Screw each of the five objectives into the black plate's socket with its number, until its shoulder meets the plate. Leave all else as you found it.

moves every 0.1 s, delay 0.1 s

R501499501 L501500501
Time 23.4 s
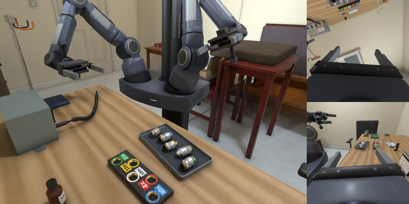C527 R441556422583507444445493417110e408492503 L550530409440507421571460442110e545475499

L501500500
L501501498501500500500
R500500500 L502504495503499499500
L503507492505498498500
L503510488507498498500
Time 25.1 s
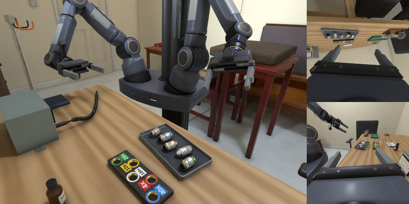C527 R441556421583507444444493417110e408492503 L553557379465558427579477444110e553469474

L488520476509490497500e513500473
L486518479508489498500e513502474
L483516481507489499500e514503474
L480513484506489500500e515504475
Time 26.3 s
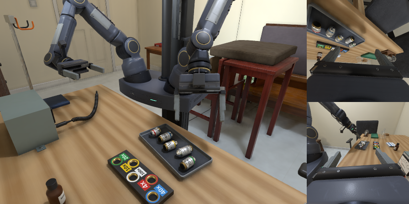C527 R441556421583507444444493417110e408492503 L530571361494577437597491479110e571474444

L487493504502493504500e513508488
L489493505502494503500e511507489
L491493505501495502500e509507491
L493494505501495502500e508507492
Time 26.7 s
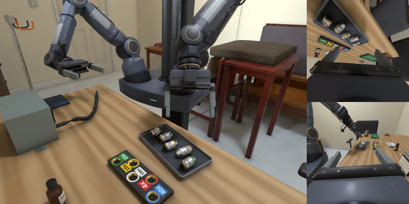C527 R441555421583507444445493417110e408492503 L524569362497579439600497491110e576478439

L496495504501496502500e506505494
L497496503501498502500e505503496
Le503502497
hold
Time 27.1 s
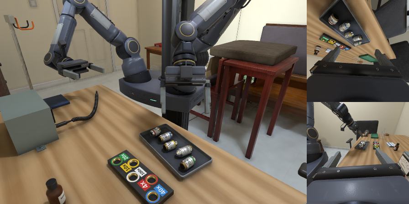C527 R441556421583507444445493417110e408492503 L522567364498580440600500496110e579480436

hold
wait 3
L501498502
hold
hold
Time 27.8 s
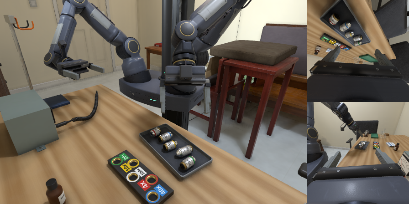C527 R441556421583507444445493417110e408492503 L521567364497580440600500496110e579479437

hold
L500500498500503500460
L500502494501506500460
L501504487502512500460
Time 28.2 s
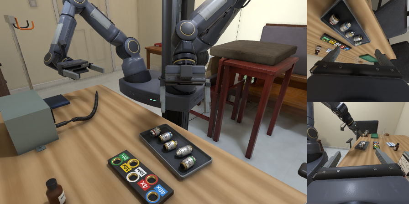C527 R441556421583507444445493417110e408492503 L521567363497580440600500494110e579480437

L500506481503519499500
L500507477502524500500
L500508474501528501460
L500509472499529501460e542554472
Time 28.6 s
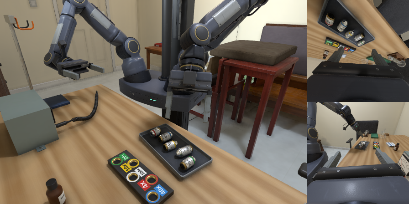C527 R441556421583507444444493417110e408492503 L521570355480582447594500465074e593492427

L500510472497529502460e538560472
L500509475496526502471
L500506479496522502500
L499504486496516502500
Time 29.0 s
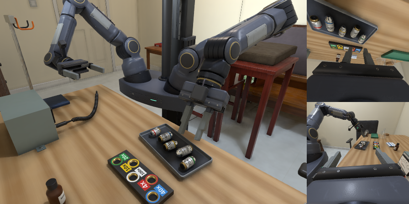C527 R441556421583507444444493417110e408492503 L521573344460580456575501434027e604511419

L500503491497510502500
hold
hold
hold
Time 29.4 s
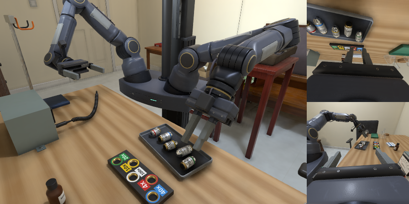C527 R441556421583507444445493417110e408492503 L521575339451578460563501423027e607522415

hold
L500502501
L499507501
L499514501
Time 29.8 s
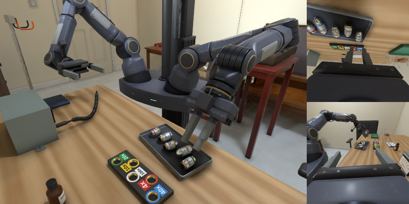C527 R441556421583507444445493417110e408492503 L521576339451578460564500423027e607522415

L500520502500501500500
L500523502
L500522501
L500516501
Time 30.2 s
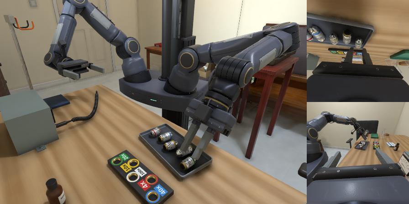C527 R441556421583507444445493417110e408492503 L521584339451578461563500422027e608525414

L500511502
L500507501
L500504501
hold
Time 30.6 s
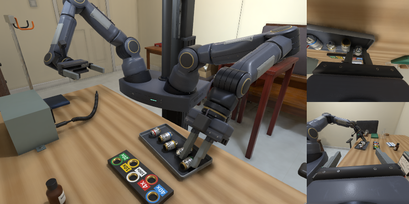C527 R441556421583507444445493417110e408492503 L521590340451578461563500422027e608528413

hold
hold
L500499501500500500473
hold
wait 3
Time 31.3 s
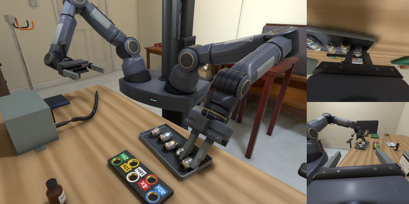C527 R441556421583507444445493417110e408492503 L521590340451578461563500422023e608528413

hold
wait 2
L500495501
L500491501500499500500
L498485501502496502500
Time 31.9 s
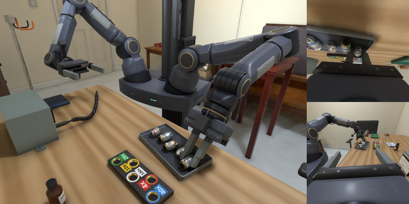C527 R441556421583507444445493417110e408492503 L521589340451578461563501422022e608528413

L495481502506491506500
L490480502513483512500
L484481503520475517500
L480484503526469521500
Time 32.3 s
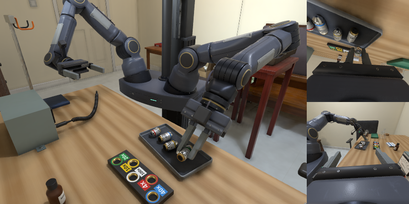C527 R441556421583507444445493417110e408492503 L518582340449577462575519437022e606524413

L478487504529465524500
L477489504532463524500
L477489505533463523500
L477489505535464523500
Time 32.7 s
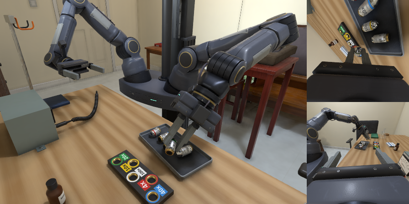C527 R441556421583507444445493417110e408492503 L508577341441574468579561498022e601518411

L477489504536464523500
L477490504536465522500
L477492504537466520500e489497492
L477494504539466520500e493507489
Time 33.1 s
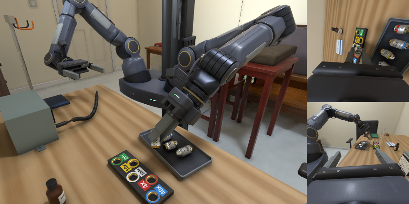C527 R441556421583507444444493417110e408492503 L498573343433570473540564566022e596513409

L477498505540467519500e495514487
L479499504537470517500e496515488
L483500504531475514500e497513490
L488499503523482511500
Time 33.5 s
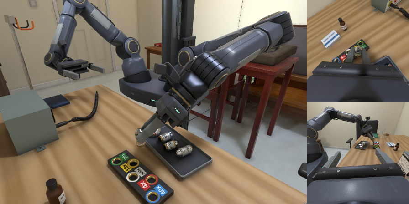C527 R441556421583507444444493417110e408492503 L489573344427565479489520597022e593517404

L493499502514489507500
L497499501507495503500
hold
hold
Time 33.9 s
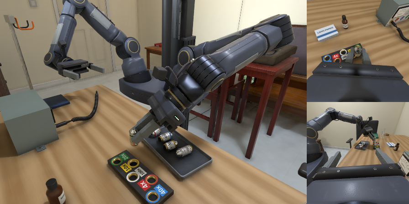C527 R441556421583507444445493417110e408492503 L486573345425563480474499597022e592519402

L500499501
hold
L497501501
L494504500
L488509498
L483513496
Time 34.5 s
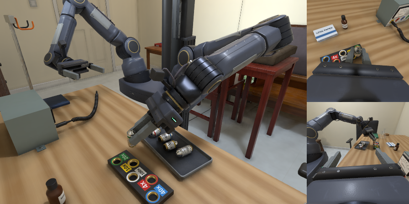C527 R441556421583507444445493417110e408492503 L484574344425563480474499597022e591519401

L479515496
L480516496
L486514497
L491511499
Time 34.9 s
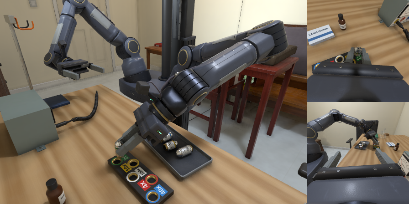C527 R441556421583507444444493417110e408492503 L476581342425563480474499597022e584522395

L496508500
L499506500
L501503500
L501501501
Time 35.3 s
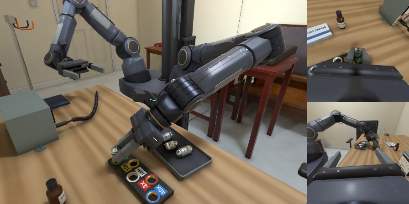C527 R441556421583507444444493417110e408492503 L474585342425563480474500597022e582525393

hold
hold
L500499501
hold
hold
hold
L500499501500500500510
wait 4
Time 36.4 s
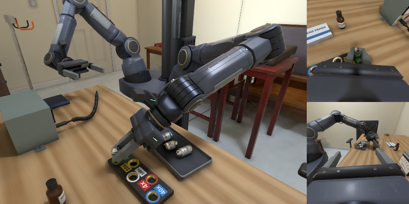C527 R441556421583507444445493417110e408492503 L474585342425563480474500597026e582525393

hold
L501500501500500499500
L501501501501500497500
L500501501502500493500
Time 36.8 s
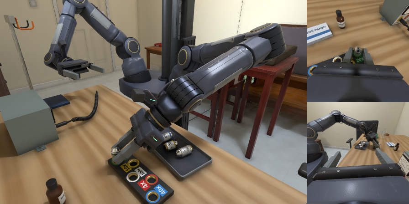C527 R441556421583507444445493417110e408492503 L474585342426564480474500597032e582524393

L500501501503500488500
L501500501504500483500
L501500501505500479500
L501500501506500477500
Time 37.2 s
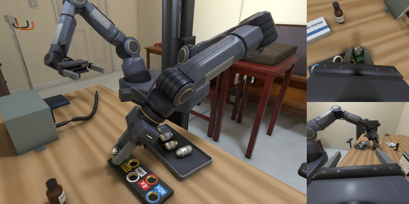C527 R441556421583507444444493417110e408492503 L475586342439578484474500597032e574517393

L501500501507499477500
L501500501506499477500
L501500501506500477500
L501501501506500477500
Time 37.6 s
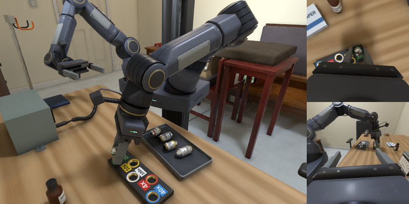C527 R441556421583507444444493417110e408492503 L475586342469595492473500596032e557511392

L501501501506500479500
L500500502505500483500
L501500502503500488500
L501500501501500493500
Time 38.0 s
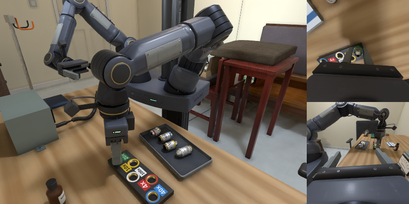C527 R441556421583507444444493417110e408492503 L475586342496600500473499596032e540513390

hold
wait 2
L500499501500500500487
hold
hold
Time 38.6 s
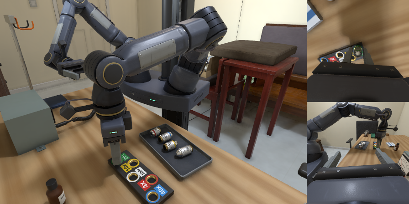C527 R441556421583507444444493417110e408492503 L475587342500600500473500596032e536514389

hold
hold
hold
L500500501500510500496
L500500501500532500500
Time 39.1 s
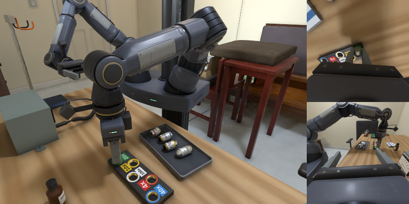C527 R441556421583507444445493417110e408492503 L475587342500600500473500596022e536514389

L501500501500551500500
L501500501500558500500
L501500500500560500500
L501500500500560500500
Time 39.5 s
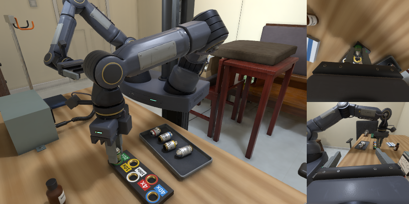C527 R441556421583507444445493417110e408492503 L475587342500600500535500594022e538516388

L500500500500559500500
L500500500500559500500
L500500500500561500500
L500500500500561500500
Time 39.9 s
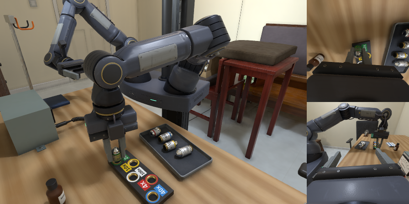C527 R441556422583507444445493417110e408492503 L475587342501600500594499533022e539519387

L500500500500560501500
L500500500500560501500
L500500500500559500500
L499500500499560500500
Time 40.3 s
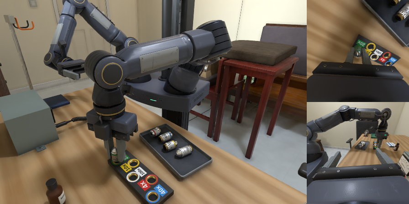C527 R441556421583507444445493417110e408492503 L476587342500600500585500448022e540522385

L499500500500561501500
L499500500500561501500e502511496
L499500500500559501500
L499500501500560501500
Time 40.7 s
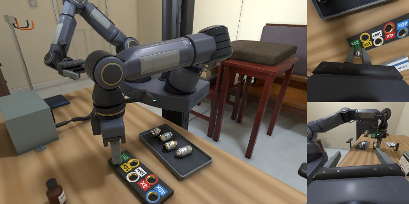C527 R441556421583507444445493417110e408492503 L476587342500600500514500401022e541525384

L499500501500560501500
L499500501500561500500
L499500501500561500500
L499500501500560501500
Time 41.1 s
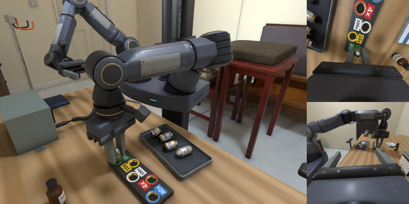C527 R441556421583507444445493417110e408492503 L476587342500600500433500426022e542527383

L499500501500560501500
L499500501500560500500
L499500502500561500500
L500500502500560500500
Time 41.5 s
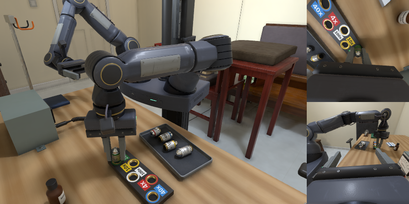C527 R441556421583507444445493417110e408492503 L475587342500600500400500504022e542530383

L500500502500550500510
L500500501500528500507
L500500501500510500500
hold
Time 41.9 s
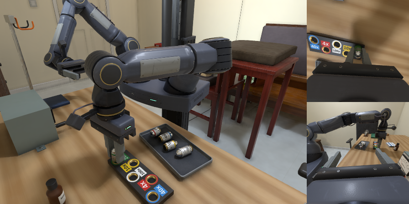C527 R441556421583507444445493417110e408492503 L475587342500600500425500566022e542531382

hold
hold
hold
hold
L501499501500475500500e498502499
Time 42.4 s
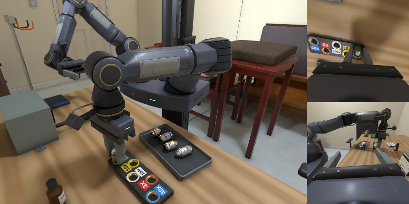C527 R441556421583507444445493417110e408492503 L475587342500600500426500567029e542531382

L501499501500450500500
L500499501500439500500
L500498501500438501500
L500499501500438501500
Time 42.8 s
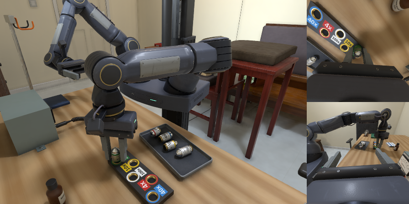C527 R441556421583507444445493417110e408492503 L475587342500600500400500506029e542530383

L501499501500438500500
L500499501500439500500
L500499501500439500500
L500499501500440500500
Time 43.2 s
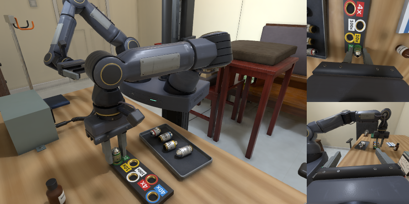C527 R441556421583507444445493417110e408492503 L475587342500600500433500426029e542528383

L501499501500438500500
L501499501500438500500e499498501
L500499500500440500500
L500499500500439500500
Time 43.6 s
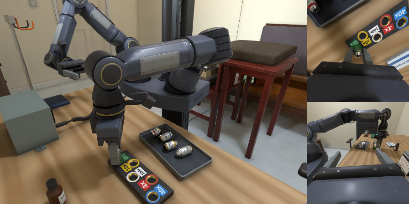C527 R441556421583507444445493417110e408492503 L475587342500600500516500401029e541525384

L500499501499439500500
L501499501499439500500
L501499501500440500500
L500499501500439500500
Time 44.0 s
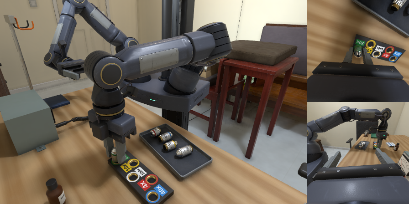C527 R441556421583507444445493417110e408492503 L475587342500600500587500450029e541523385

L500499501500438500500
L500499501500439500500
L501499500500440500500
L501499501500439500500
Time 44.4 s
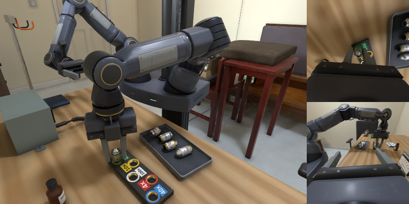C527 R441556421583507444445493417110e408492503 L475587342501600500593499536029e539520386

L500499501500439500500
L500499501500439500500
L500499501500438500500
L501498501500439500500e497496502
